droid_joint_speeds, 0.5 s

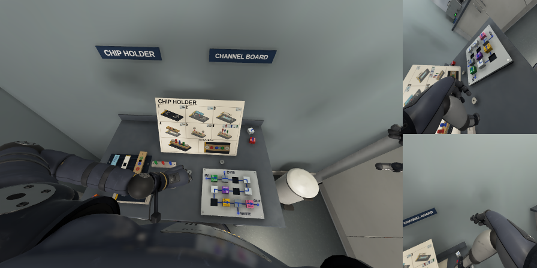R joints -2 24 63 133 83 -88 38, 377 -392 411, 51 72 -47, 86 -47 22, 96, tips 15 -12 123, 21 106 124, 4 106 125, -13 107 122, -28 104 102. L joints 40 63 -102 140 -8 -52 38, 286 141 84, 28 14 -95, -47 88 -1, 28, tips 15 -17 124, 15 -77 125, 7 -44 74, -10 -40 66, -22 -39 60. Torso joints 847. Base. Head 12 54. Camera 121 15 698, 57 12 -81, 21 -98 0

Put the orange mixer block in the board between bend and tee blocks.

[0.00, 0.00, 0.00, 0.00, 0.00, 0.00, 0.00, 0.00, 0.000, 0.000, 0.000, 0.000, 0.000, 0.000, 0.000, 0.000, 0.000, 0.000, 0.000, 0.000, 0.000, 0.000, 0.000, -0.27, 0.81, 0.07, -0.02, -0.55, 0.62, 0.52, 0.70, 0.000, 0.000, 0.000, 0.000, 0.000, 0.000, 0.000, 0.000, 0.000, 0.000, 0.000, 0.000, 0.000, 0.000, 0.000, 0.000, 0.000, 0.000, 0.000, 0.00, 0.00]
